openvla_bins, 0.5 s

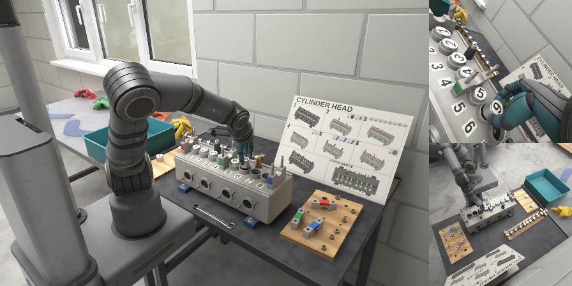R 98 51 976, 5 90 44, 45 -41 79, 25, tips 13 20 104, 20 57 105, 6 57 105. Base. Camera 1433, -5 -90 -44

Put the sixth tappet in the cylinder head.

129 136 132 128 128 128 34 128 128 128 128 128 128 128 128 128 128 128 128
